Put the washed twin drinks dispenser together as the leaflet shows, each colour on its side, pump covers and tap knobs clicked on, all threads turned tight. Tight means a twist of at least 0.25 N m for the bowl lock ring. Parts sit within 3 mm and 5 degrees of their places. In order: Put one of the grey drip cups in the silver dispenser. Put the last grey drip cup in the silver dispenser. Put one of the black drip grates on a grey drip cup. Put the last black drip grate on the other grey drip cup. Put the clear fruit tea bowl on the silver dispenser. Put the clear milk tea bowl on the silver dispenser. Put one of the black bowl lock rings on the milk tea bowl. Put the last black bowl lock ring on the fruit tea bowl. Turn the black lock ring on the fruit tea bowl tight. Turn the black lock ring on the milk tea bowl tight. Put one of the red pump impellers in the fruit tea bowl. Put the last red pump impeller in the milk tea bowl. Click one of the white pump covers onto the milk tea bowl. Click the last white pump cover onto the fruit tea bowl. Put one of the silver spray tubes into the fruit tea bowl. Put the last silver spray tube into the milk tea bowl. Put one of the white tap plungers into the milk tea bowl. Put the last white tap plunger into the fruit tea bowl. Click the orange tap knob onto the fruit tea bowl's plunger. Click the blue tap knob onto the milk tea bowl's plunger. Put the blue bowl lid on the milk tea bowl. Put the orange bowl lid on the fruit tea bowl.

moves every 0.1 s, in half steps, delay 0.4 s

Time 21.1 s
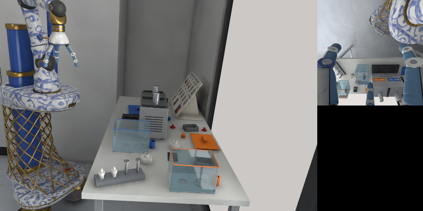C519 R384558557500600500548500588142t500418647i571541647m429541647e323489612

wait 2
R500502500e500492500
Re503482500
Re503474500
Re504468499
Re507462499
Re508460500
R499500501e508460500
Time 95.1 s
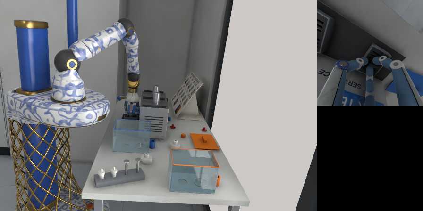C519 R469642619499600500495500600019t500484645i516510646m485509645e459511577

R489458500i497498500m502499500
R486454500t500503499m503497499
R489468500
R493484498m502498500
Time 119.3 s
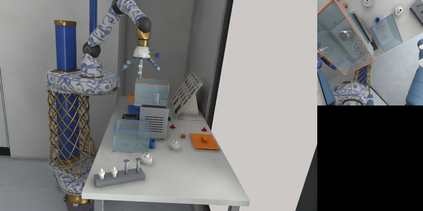C519 R483569563499600500409500458142t500391627i594554630m404555629e448488630

R503606466499518499500
R503596477499514499500
R504574487499508499500
R504552493499504499500
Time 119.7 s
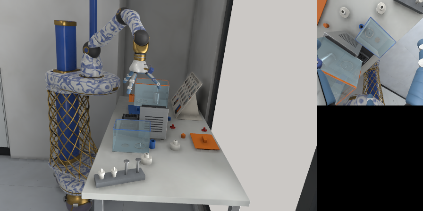C519 R482587546499600501401499483142t500391627i594554630m404555629e455503617

R503530497499502499500
R501516501
hold
hold
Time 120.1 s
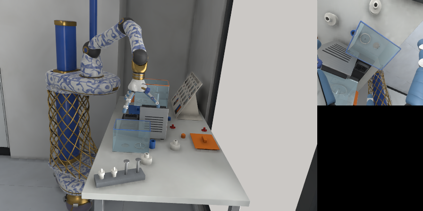C519 R483606541499600501400499493142t500391627i594554630m404555629e459512611

hold
hold
hold
R500512500500502500500t500506504i494497504m506496504
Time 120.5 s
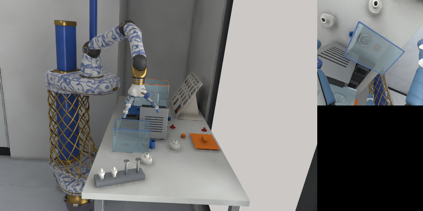C519 R483609541500600500400500494142t500391627i594554630m404555629e459513611

R500526497t500511509i489494508m511493508
R501546496500502500500t500511509i489494508m510494507
R499564496500504500500t500512510i490494508m509495507
R499564496t500512508i491494507m508495506
R500552500t500512508i489494508m511494508
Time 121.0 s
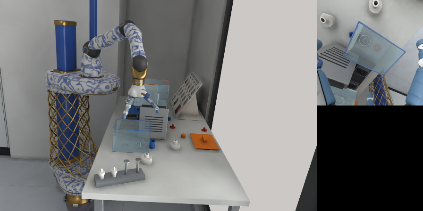C519 R483612541500600500400500495142t500397632i589551634m410552633e459514610

R500532500t500511506i489494506m512493508
R500518500t500509504i491495504m511494506
R500508500499500499500t500507502i500499500m505497503
Rt500499499i495497502m506497502
